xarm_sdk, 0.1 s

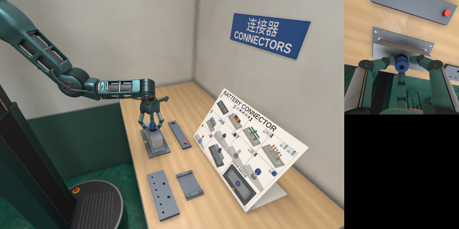R 519 -8 907, 0 0 -100, -14 -99 0, 39, tips 0 -28 152, 25 14 153, -24 14 153. Base. Camera 483 -696 1432, 16 81 -56, 98 -21 -2
arm.set_servo_cartesian([519.2, -8.5, 906.7, 179.8, 0.1, -8.0])
arm.set_gripper_position(226)
arm.move_thumb(0.0, -27.6, 152.3)
arm.move_index(24.6, 14.2, 152.5)
arm.move_middle(-24.0, 13.9, 152.5)
base.move(0.0, 0.0, 0.0)

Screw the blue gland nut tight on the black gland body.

arm.set_servo_cartesian([520.6, -8.3, 906.6, 179.8, 0.1, 21.0])
arm.set_gripper_position(224)
arm.move_thumb(0.0, -27.9, 152.3)
arm.move_index(24.2, 13.8, 152.6)
arm.move_middle(-24.6, 13.9, 152.4)
base.move(0.1, 0.0, 0.0)
